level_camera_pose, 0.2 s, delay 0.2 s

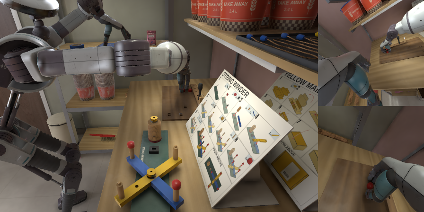R 143 477 1129, 1 100 0, 44 0 90, 32, tips 21 32 153, 34 84 155, 9 84 154. L -248 203 1147, 0 100 0, -91 0 -41, 119, tips 21 14 152, 30 -130 154, 6 -130 154. Camera 1406, -1 47 88, 100 2 0
R536619532501600500544500590032t500500500i500500500m500500500 L438551537500600500409500459119t500500500i500500500m500500500

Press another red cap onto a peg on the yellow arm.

R536619532501600500544500590021t500505500i500492499m500495500
